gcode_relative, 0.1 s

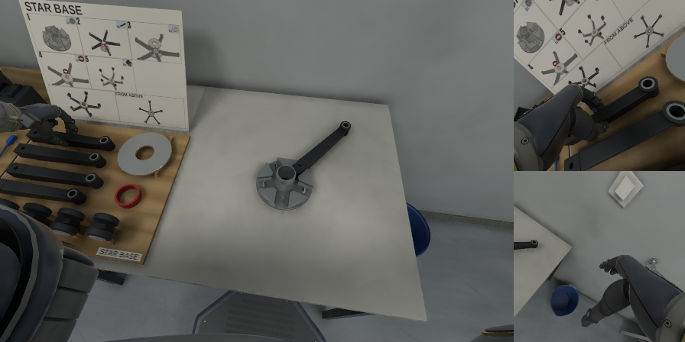R 463 -426 315, 0 0 -100, 100 0 0, 96, tips 15 -12 123, 21 106 124, 4 106 125, -13 107 122, -28 104 102. L 455 592 34, 0 0 -100, -100 -1 0, 19, tips 15 -29 124, 23 -64 125, 6 -64 125, -10 -40 60, -21 -39 55. Base. Head 9 58. Camera 100 11 571, 52 8 -85, 16 -99 0

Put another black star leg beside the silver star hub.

T2 G91 G1 X-0.1 Y0.3 Z2.0 A0.0 B0.0 C0.0 S4.4
T2 M100 (ring) 0.1 -0.4 -1.3
T2 M100 (little) -0.4 0.0 -1.1
